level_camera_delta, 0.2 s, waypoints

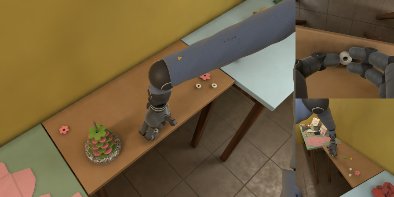R 32 890 465, -3 100 -3, -68 -4 -73, 12, tips 0 -19 158, 15 16 160, -15 15 160. Base. Camera 893, 0 82 58, 100 0 0

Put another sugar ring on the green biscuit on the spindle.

R496481499500500500488t500506498i500494497m500494497
